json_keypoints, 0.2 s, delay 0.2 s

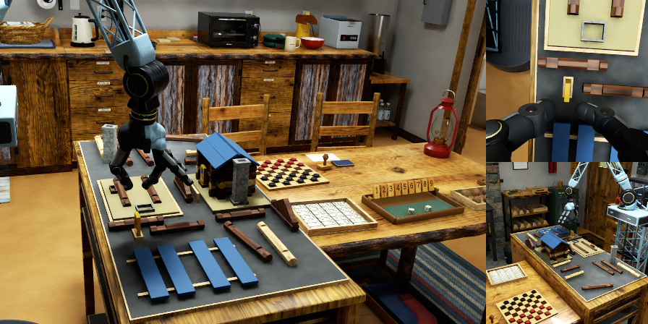R 454 -264 1032, -4 17 -98, 100 2 -4, 22, tips 0 -26 176, 30 125 157, 0 20 178, -30 125 157. Camera 226 -1469 1564, 37 86 -36, 93 -37 7
{"arm": {"points": [458.8, -284.8, 1150.3, 432.7, -264.6, 1033.0, 474.9, -264.0, 1031.4], "thumb": [0.0, -25.6, 175.8], "index": [30.3, 124.6, 157.1], "middle": [0.0, 20.0, 177.9], "ring": [-30.3, 124.6, 157.1]}}

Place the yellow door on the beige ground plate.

{"arm": {"points": [459.1, -285.1, 1130.8, 433.0, -265.0, 1013.5, 475.0, -264.3, 1011.8], "thumb": [0.0, -23.7, 175.9], "index": [30.3, 125.2, 156.8], "middle": [0.0, 21.6, 178.2], "ring": [-30.3, 125.2, 156.8]}}
